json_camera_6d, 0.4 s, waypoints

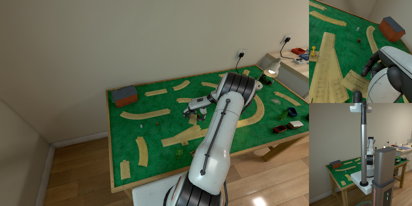R 273 117 1021, -3 78 62, -97 -16 15, 28, tips 24 32 155, 24 98 157, 9 64 89, -15 61 79, -31 60 72. Base. Head -16 47. Camera 1617, 0 -68 -73
{"arm": {"position": [0.273, 0.117, 1.021], "rotation": [-0.222, 0.603, -0.766, -0.975, -0.162, 0.155], "gripper": 0.028, "thumb": [0.024, 0.032, 0.155], "index": [0.024, 0.098, 0.157], "middle": [0.009, 0.064, 0.089], "ring": [-0.015, 0.061, 0.079], "little": [-0.031, 0.060, 0.072]}, "base": [0.000, 0.000, 0.000], "head": [-0.275, 0.817]}

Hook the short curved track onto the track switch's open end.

{"arm": {"position": [0.337, 0.112, 1.032], "rotation": [-0.495, 0.528, -0.690, -0.866, -0.363, 0.344], "gripper": 0.013, "thumb": [0.024, 0.042, 0.152], "index": [0.026, 0.087, 0.153], "middle": [0.009, 0.064, 0.089], "ring": [-0.015, 0.062, 0.079], "little": [-0.031, 0.060, 0.072]}, "base": [0.000, 0.000, 0.000], "head": [-0.275, 0.817]}
